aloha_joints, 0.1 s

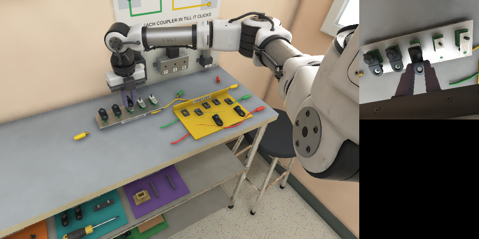R joints 22 84 -95 91 -96 85 -122, 742 222 69, 0 0 -100, 20 -98 1, 18. Torso joints 688. Base. Camera 134 255 561, 68 -24 -69, -30 -95 3
[0.382, 1.467, -1.661, 1.590, -1.680, 1.487, -2.128, 0.17, 0.688, 0.000, 0.000, 0.000]

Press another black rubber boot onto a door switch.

[0.380, 1.466, -1.662, 1.588, -1.681, 1.486, -2.126, 0.00, 0.688, 0.000, 0.000, 0.000]
